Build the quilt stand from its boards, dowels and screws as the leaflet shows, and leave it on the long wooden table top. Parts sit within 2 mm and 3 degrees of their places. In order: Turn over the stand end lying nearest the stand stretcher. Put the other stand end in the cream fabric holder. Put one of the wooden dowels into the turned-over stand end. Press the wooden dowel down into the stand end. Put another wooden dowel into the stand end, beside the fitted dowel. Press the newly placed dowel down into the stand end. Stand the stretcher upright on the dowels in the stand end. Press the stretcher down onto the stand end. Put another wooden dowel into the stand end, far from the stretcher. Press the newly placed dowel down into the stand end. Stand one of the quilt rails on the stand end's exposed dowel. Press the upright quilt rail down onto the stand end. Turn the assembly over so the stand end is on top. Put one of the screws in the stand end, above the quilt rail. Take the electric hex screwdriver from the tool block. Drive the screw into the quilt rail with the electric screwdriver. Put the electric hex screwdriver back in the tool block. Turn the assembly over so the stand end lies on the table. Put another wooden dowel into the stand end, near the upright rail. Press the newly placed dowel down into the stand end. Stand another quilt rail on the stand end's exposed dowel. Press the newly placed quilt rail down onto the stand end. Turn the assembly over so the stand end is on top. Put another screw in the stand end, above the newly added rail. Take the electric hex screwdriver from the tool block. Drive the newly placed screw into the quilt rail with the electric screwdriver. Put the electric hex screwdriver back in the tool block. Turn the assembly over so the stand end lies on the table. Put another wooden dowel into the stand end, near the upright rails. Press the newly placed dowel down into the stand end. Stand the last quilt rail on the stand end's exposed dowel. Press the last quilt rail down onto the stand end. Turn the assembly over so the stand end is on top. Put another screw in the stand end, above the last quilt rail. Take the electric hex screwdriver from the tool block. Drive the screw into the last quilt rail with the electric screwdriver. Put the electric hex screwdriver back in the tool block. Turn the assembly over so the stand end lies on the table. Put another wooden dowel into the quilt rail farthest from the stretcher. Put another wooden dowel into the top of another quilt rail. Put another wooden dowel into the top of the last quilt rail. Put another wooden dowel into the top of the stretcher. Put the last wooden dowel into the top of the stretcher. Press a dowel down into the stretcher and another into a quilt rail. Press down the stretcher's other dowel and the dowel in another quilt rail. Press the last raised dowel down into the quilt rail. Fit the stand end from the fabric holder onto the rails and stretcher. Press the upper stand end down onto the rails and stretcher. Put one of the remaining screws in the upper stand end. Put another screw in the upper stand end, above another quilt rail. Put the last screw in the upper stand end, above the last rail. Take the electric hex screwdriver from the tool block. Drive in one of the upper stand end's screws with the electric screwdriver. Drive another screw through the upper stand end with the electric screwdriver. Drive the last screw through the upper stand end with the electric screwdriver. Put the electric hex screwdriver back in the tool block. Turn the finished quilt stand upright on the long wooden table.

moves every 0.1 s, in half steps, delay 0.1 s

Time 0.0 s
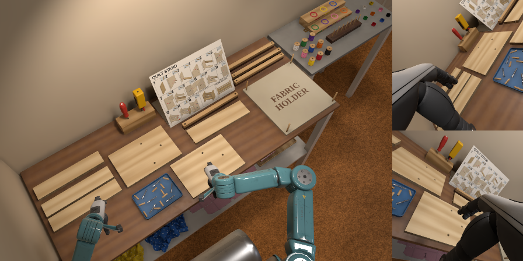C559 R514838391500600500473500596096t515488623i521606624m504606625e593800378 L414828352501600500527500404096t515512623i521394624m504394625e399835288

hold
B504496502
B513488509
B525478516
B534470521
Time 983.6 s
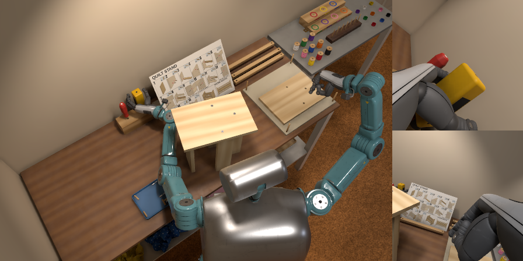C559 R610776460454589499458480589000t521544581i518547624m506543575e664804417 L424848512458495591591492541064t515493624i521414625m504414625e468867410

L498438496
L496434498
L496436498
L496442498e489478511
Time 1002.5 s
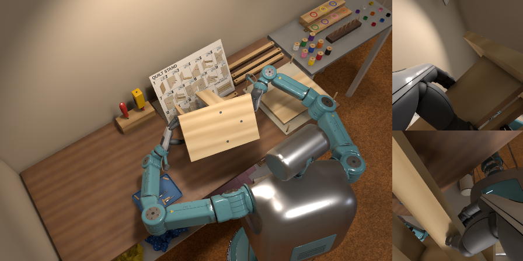C559 R544828473420484442523581446011t516533623i521559625m506560625e637826475 L490827449592500539523581447084t514502624i520403626m503403626e462834353

R500506520535496517500 L505508510537496517500
R500506518535496517500 L507510511535498517500
R502506518535498517500 L509510511535498517500t505450493i500529501m500515499
R503506514535496517500t505537480m499483491 L509510507535496517500
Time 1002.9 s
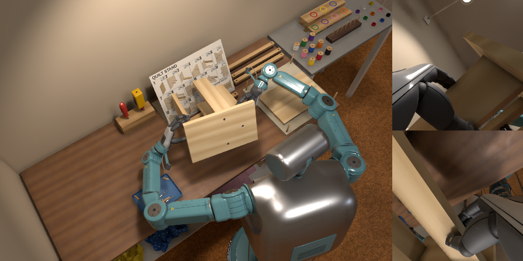C559 R544831477424491436514594470011t516534623i521560625m506560625e637824475 L491830452591500541514594470084t515502624i520403626m504403626e463843361

R505506512535496517500 L510510505535496517500
R507504511535496517500 L512508503535498517500
R507506511535498517500 L514508503535498517500
R509506509535496519500 L514510501535496519500
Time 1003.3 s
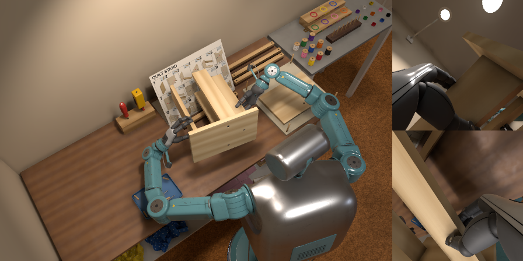C559 R545833480426499433503600495011t516534623i521560625m504560625e642824475 L493833453590499544503600496084t517502624i520403626m503404626e465849368

R512508505535496519500e536502503 L516510499535496519500
R512506503533496519500 L516508495535496519500t501449493i501528501
R514506501533496519500 L519508494533496519500
R514506497533496519500 L519510494533496519500
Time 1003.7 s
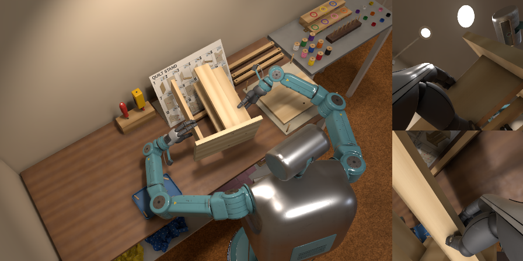C559 R547836482428506431489597520011t516534623i521560625m504560625e649826476 L496836453588500547489597521084t518502624i521403626m504404626e467852372

R516506497535496519500 L521510492535498519500t499449493
R518506496535496519500 L523510490535498519500e501498510
R519506494533496519500t504537481 L523510488533496519500
R519506492533496519500 L523508486532496521500
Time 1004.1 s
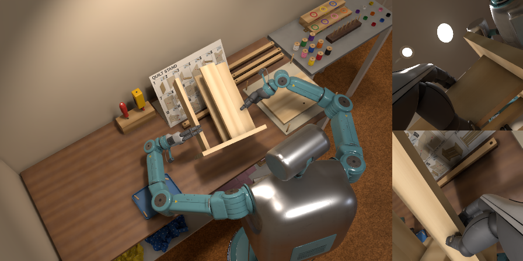C559 R551839481428514432476587543011t515534623i521560625m504560625e658829475 L500839452587500549476587543084t517502624i521403626m504404626e467853374

R521506492532496521500 L523508484534496521500
R521506490532494521500 L525510484534496521500
R521508490532494521500 L525510484532496521500
R521506490532496521500 L525508484532496521500
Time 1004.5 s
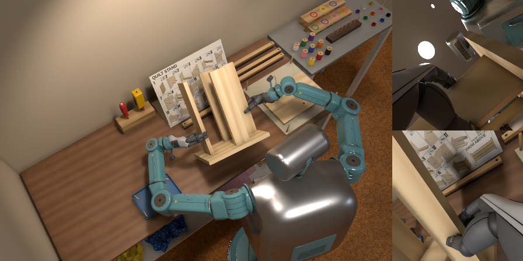C559 R555841480428520434463570561011t514534623i521560625m504560625e667833473 L505842449586500552463570562084t517502624i522403626m504404626e467853373

R523506488532496521500 L525510484532496521500
R523506488532496521500 L525510484532496521500
R523510488532496521500e542518481 L525510484532496521500t498450492m500515499
R521510490532496521500 L525510484532496521500
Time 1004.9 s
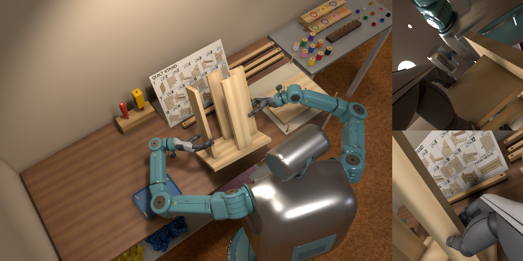C559 R559844478426524437453548574011t514533623i521559625m503560625e676838470 L510844446584500554452547574084t517502624i522403626m504403626e467852371

R521510490532494521500 L523512484532496521500
R521514492532494523500 L523516488530498523500
R519520494532496523500 L521520490530498523500
R516524495530496521500 L519524490530496521500
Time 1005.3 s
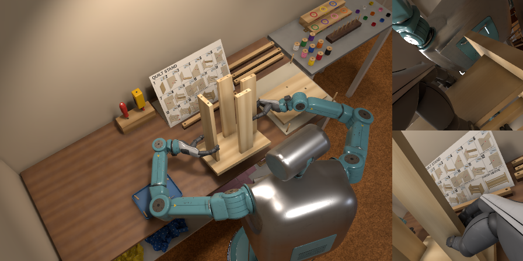C559 R563848477424527441445521581011t514533623i521559625m503560625e683844465 L515848444583500556445521581084t516501624i523402626m505402625e466851368

R514528497526496520500 L517530491527496518500
R510536499517498513500 L513538493517498511500
R506542499509498507500 L506542497509500507500
R502534498 L502534498
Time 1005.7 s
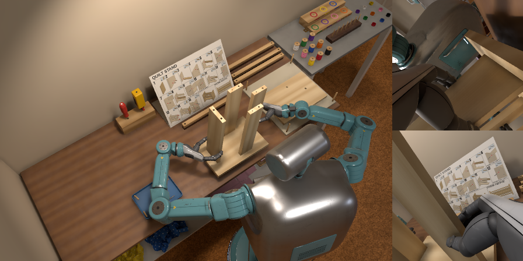C559 R565855477422527444442502582011t514533624i521559625m503560625e686852461 L518856442581500558442501581084t515501624i523402626m506402625e466852365

R500522498 L500522498t501452493
R500508498 L500510498
hold
hold
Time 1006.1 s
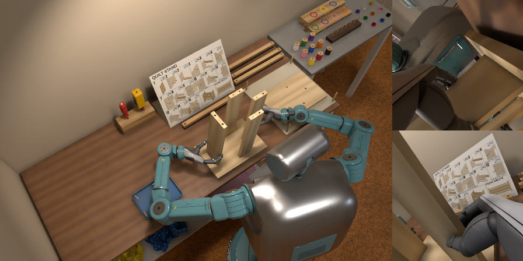C559 R565860476422527444442501581011t514533624i521558625m503560625e685854460 L518861442581500558442499581084t515501624i523402626m506402625e467853365

hold
Rt507538481
hold
R502494498 L502494496
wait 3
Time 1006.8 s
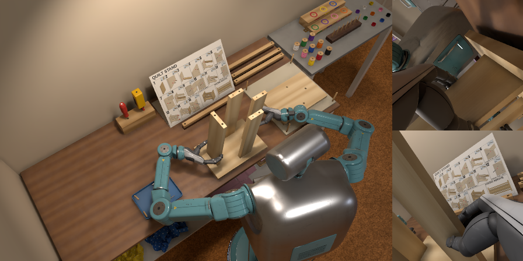C559 R565860476422527444442501581011t514532624i521558625m503559625e686854460 L518861442581500558442500581084t516501624i523402626m506402625e467853365

R502498498502500496500 L502504500500502496500t502451493
R502500498503500494500 L502512498501502494500
R500500498503500494500 L502516498501500494500
R500500498502500496500 L500514498500500496500
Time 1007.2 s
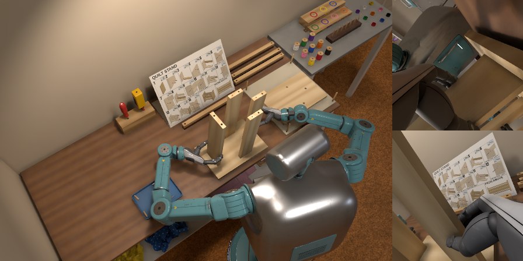C559 R566861476423530444442502581011t514532624i521558625m503559625e686852460 L518863442581498558442501582084t517501624i523402626m506402625e468855365

R500500498 L500508498
Rt507537481i499473486
R502498500
hold
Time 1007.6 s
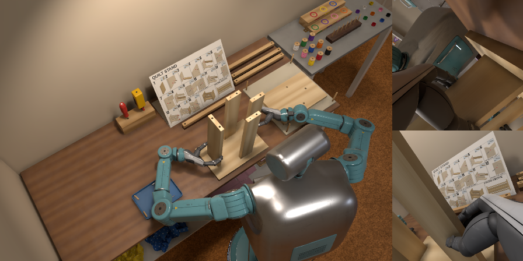C559 R566861476423531444442502581011t514532624i520558625m503559625e686852460 L518865442581496558442501581084t516501624i523402626m506402625e468856365

hold
R500502500t505529488i500479491m501488494 L502500500500500498500t501463497i498522502m499513500
Rt501511497i500493497m500496498 Lt500487501i499507501m500504500
R500502498500500498500t500499500i501501500m500501500 Lt500501500i500499500m500499500
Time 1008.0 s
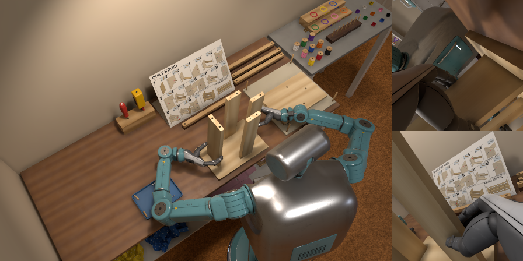C559 R565861476423531444442501581012t514532624i517558625m503559625e685852460 L518865442581496558442501581084t516501624i523402626m506402625e468856365

Rt501499500i503501500 L500500500t500501500i500499500m500499500
Rt501499500i501502500m500502500 Lt500501500i500499500m500498500
Rt500499500i500502500m500502500 Lt500501500i500499500m500498500
R500500500t500495500i500505500m500506500 Lt500506500i500497499m500495500
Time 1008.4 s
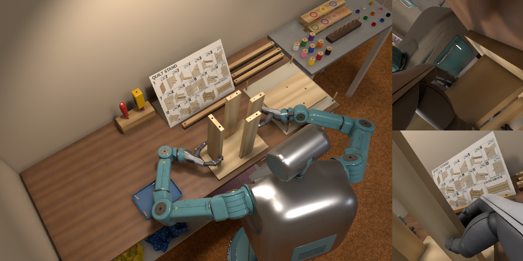C559 R566862476423532445442502581017t514529624i520561625m503562625e685852460 L518865442581496558442501581091t516504624i523399625m506399625e468856366

Rt501490500i501511500m500511500 Lt500510498i499496499m499494500
Ri501511500 Lt499507499
Rt501495500m501506500 Lm499498500
Li499500500m499500500
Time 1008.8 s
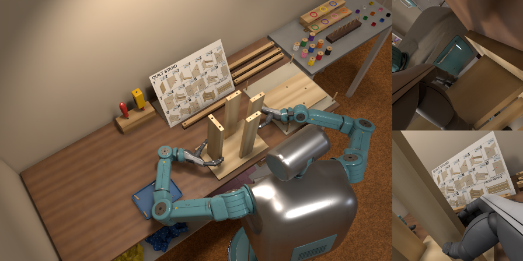C559 R566862476423532444442502581038t515520624i521573625m504573625e685852460 L518865442581496558442501581096t515513623i522394624m505394625e468856366

Lm499500500
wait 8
R500500502
hold
hold
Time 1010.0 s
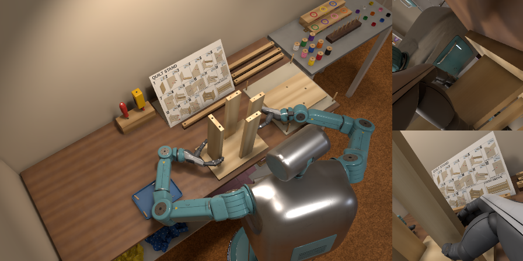C559 R565862476423532444442502581038t515520624i521574625m504573625e685852460 L518865442581496558442501581096t515513623i521394624m504394625e468856366

hold
R515494509 L492502495
R534488523 L483502489
R553480537500500498500 L473500482
R569476542502500496500 L468500477
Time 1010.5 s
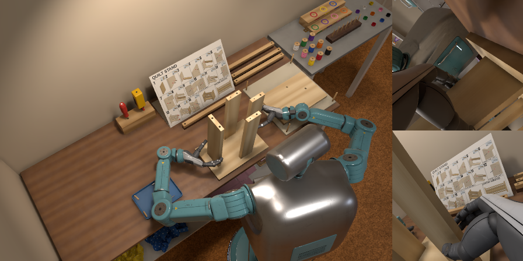C559 R570860479423532445442502581038t515520624i521574625m504573625e689851459 L516865441581496558442501581096t515513623i521394624m504394625e467855364

R585474533505500486500e552462480 L464496475
R596480522506500476500e558446477 L466490475
R603480513507500470500e561438471 L472484480
R606482505507500468500 L479480484
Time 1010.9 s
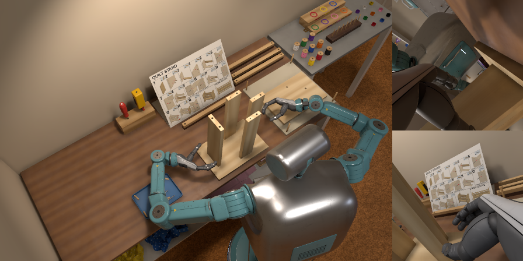C559 R591855486429545446443507582038t515520624i521574625m504573625e701842453 L508863435581496558442501581096t515513623i521394624m504394625e466851360

R606484499505502466500 L487482489
R607482493503504466500 L491486493
R605482489503506466500
R606482485503508466500
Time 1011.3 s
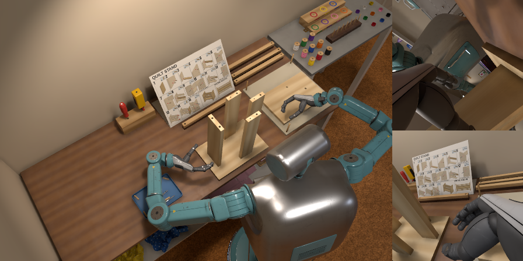C559 R614852485440563450449518584038t515520624i521574625m504573625e712830444 L506860433581496558442501581096t515513623i521394624m504394625e465848359

R606480481501510468500
R605480475499512468500
R603478469499514468500
R599480464497514470500
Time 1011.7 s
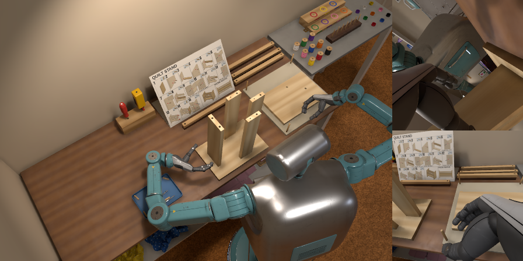C559 R634849481450574455460527588038t515520624i521574625m504573625e720821430 L506861433581496558442501581096t515513623i521394624m504394625e465848359

R585484465496512474500
R569488472498510480500
R548490480497508486500
R529494486497506492500
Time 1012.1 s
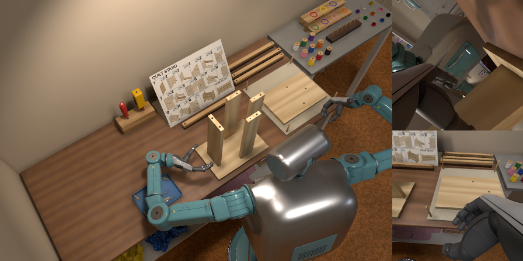C559 R651846475460581458473534590038t515520624i521574625m504573625e724815418 L506861433581496558442501581096t515513623i521394624m504394625e465848359

R515498493498502496500
hold
hold
hold
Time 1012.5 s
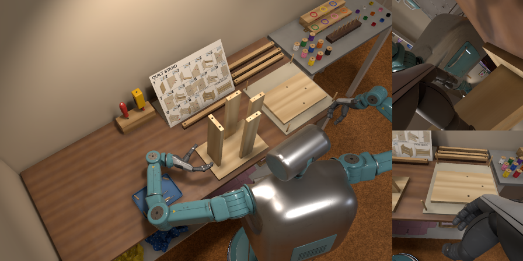C559 R654846473461582457476535590038t515520624i521574625m504573625e724814416 L506861433581496558442501581096t515513623i521394624m504394625e465848359

R500496500 L500496500
R500486498e500488500 L500486498e502490498
R500470498502500500500e502470498 L500470498e506480499
R500456498e502456496 L500458498e510472499
R500448498e502454500 L502448498502500500500e510468499
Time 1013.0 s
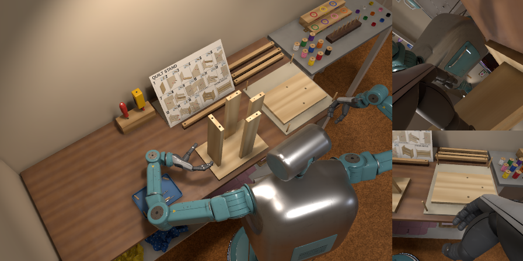C559 R654841473461582458476535591038t515520624i521574625m504573625e724809416 L506856433581496558442501581096t515513623i521394624m504394625e466845358

R500444500e500456504 L500444500e508466499
R500450500e500460504 L500450500e508468501
R500458500e500464502 L500456500e508468501
R500462500e500464502 L500462500e508468503
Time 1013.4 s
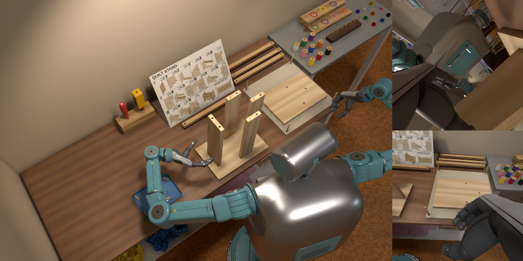C559 R654830473461582458476535591038t515520624i521574625m504573625e724800416 L506845433581495558442500581096t515513623i521394624m504394625e468838358

R500462502e500466502 L500462502e508468503
R500460502e500468504 L500460500e508468503
R498460500e500466502 L500460500e508468503
R500460500e500466502 L500460500e508466503
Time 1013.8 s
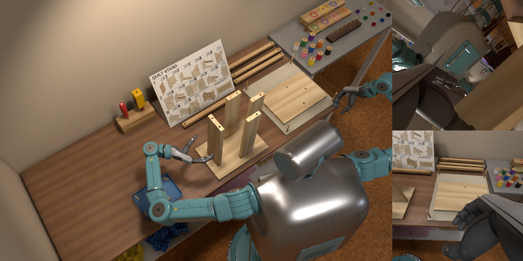C559 R654822473461582458476535591038t515520624i521574625m504573625e724793417 L506837433581495558442501582096t515513623i521394624m504394625e469831359

R500460500e500468504 L500460502e508466503
R500462502e500468504 L500462502498500500500e508466505
R500466502e500468504 L500466502e510468505
R498474502e500464500 L500474500e512470505
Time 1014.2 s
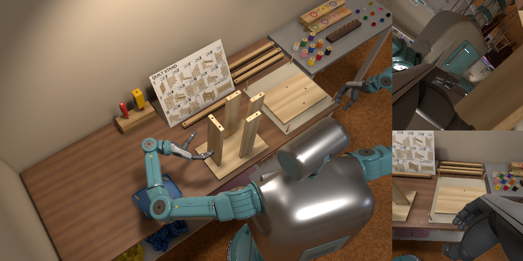C559 R654813473461582458476535590038t515520624i521574625m504573625e724786418 L506828433581496558442501582096t515513623i521394624m504394625e471824359

Re500476500 L500486500
R500498500498500500500
L500502502
hold
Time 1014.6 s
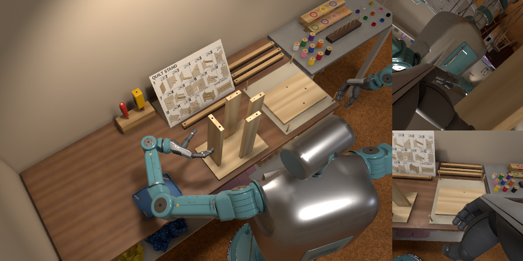C559 R654811473461582457476536590038t515520624i521574625m504573625e724784418 L506826433581496558442501581096t515513623i521394624m504394625e472822360

R500498500
hold
B500500502
B502501513
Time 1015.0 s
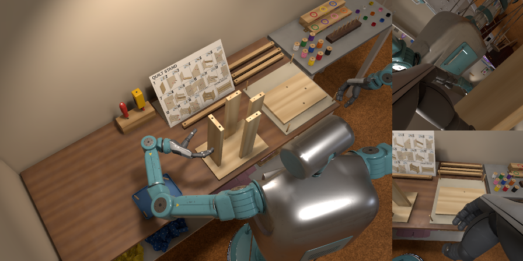C559 R654811473461582457476536590038t515520624i521574625m504573625e724784418 L506826433581496558442501581096t515513623i521394624m504394625e472822360

B506503530
B509504546
B512505558
B512506563
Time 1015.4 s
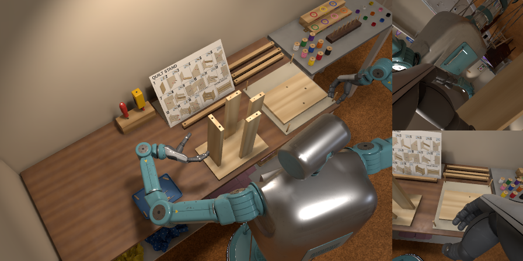C559 R640811480466582453466536587038t515520624i521574625m504573625e713784436 L496826425575496566434501575096t515513623i521394624m504394625e470822346

B512506562
B510505554
B508503541
B504502523
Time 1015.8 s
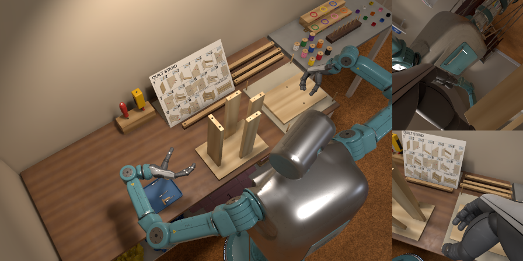C559 R613811489475582448452536580038t515520624i521574625m504573625e695784457 L482826410562496578422501562096t515513623i521394624m504394625e471822329

hold
hold
hold
hold
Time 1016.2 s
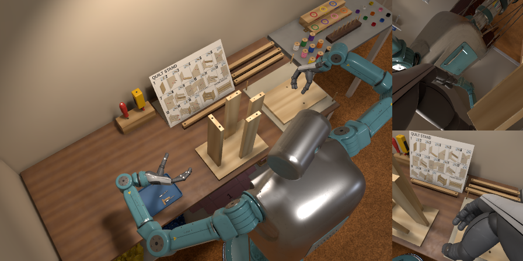C559 R610811490476582448450535579038t515520624i521574625m504573625e694784458 L481826407560496580420501560096t515513623i521394624m504394625e471822327

hold
hold
hold
Lm500501500
Li498500500m500512501
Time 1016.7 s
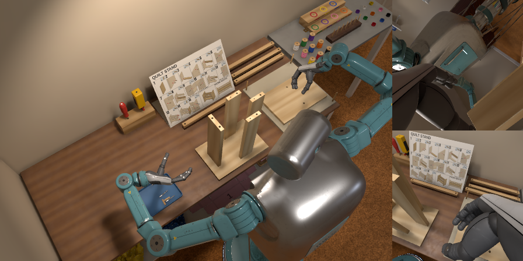C559 R610811490476582448450536579038t515520624i521574625m504573625e694784458 L481826407560496580420501560096t515513623i521394624m504394625e471822327

Li496500499m500543488
Li495500499m501558464
Lm502543455
Li498497499m502520466
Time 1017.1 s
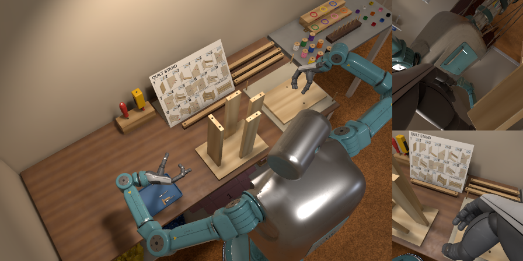C559 R610811490476582448450536579038t515520624i521574625m504573625e694784458 L481826407560496580420501560073t515513623i516398625m505452593e471822327

Lm501505485
Lm500502493
Lm500500495
Lt500497501i500501500
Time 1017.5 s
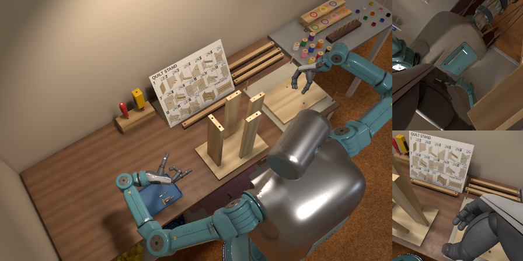C559 R610811490476582448450536579038t515520624i521574625m504573625e694784458 L481826407560496580420501560072t515513623i516394624m506456575e471822327

L498504500496496500500t500489502i499506502
L496512500488490497500t500484501i499511501
L494520497478482496500i500508501
L492528497470474493500t500497500i500505500
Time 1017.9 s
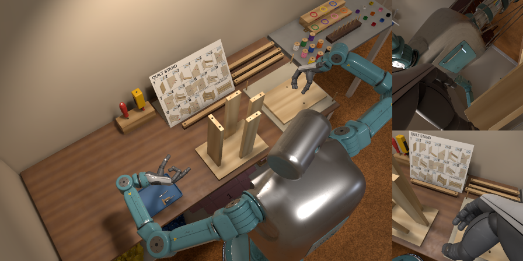C559 R610811490476582448450536579038t515520624i521574625m504573625e694784458 L480829407555502584416507554053t515498624i515405626m506456575e471821324

L490532499464470493500t500499500i500504500
L488536499460466493500t500495500
L488536499458464492500t501482500i501515501m500500498
L488536501458464492500t500497500i500502500m500501500
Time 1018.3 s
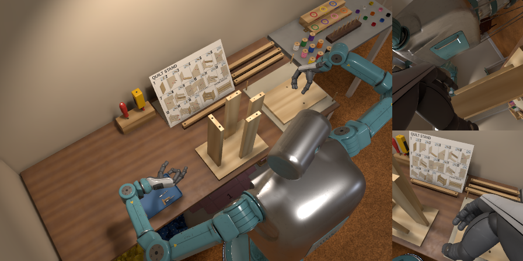C559 R610811490476582448450536579038t515520624i521574625m504573625e694784458 L477837408534524591407524529043t515492625i515411626m506456574e472815314

L486538501458466492500t500505500
L486538501459466490500m500500501
L488536503461464491500
L488536503460464493500
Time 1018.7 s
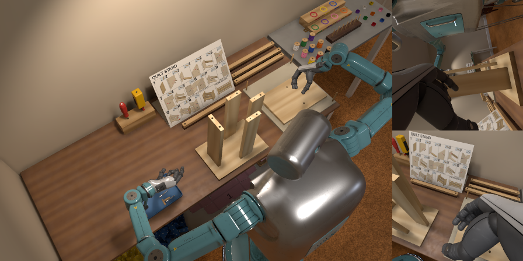C559 R610811490476582448450536579038t515520624i521574625m504573625e694784458 L473845408514549586406534496048t515496625i515410626m506457574e472807308

L486536503458464492500
L486536505458464492500
L485538507458466492500
L485538507458466492500
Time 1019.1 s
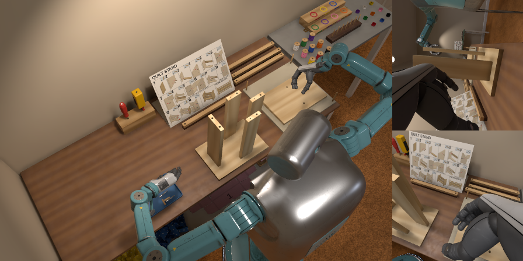C559 R610811490476582448450536579038t515520624i521574625m504573625e694784458 L470854408497572569413533462048t515497625i515410626m506456575e471802306

L485538507458464492500
L485538507458464492500
L485538507459464490500
L483538509459464490500
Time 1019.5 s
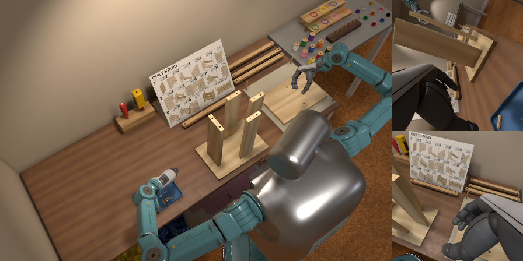C559 R610811490476582448450536579038t515520624i521574625m504573625e694784458 L466863409488590542428522434048t515497625i515410626m506456575e470803309

L483540509459464490500
L481540508458464492500
L481540508458462492500
L481542508458462492500
